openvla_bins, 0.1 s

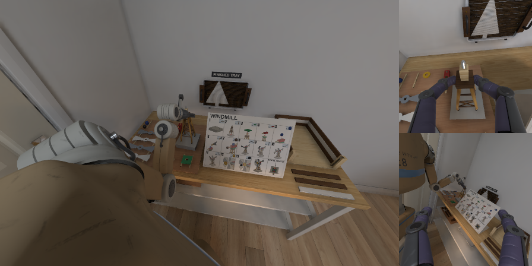R 444 223 149, -63 -45 63, 73 -63 27, 126, tips 0 -74 146, 0 74 147. L -73 -102 738, 20 -10 98, 97 16 -18, 28, tips 0 21 146, 0 -23 146. Base. Head 48 41. Camera 635, 0 -75 -66

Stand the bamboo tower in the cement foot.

128 128 128 128 128 128 255 128 128 128 128 128 128 128 131 130 129 129 129 25 128 128 128 128 128 128 128 128 128 128 128
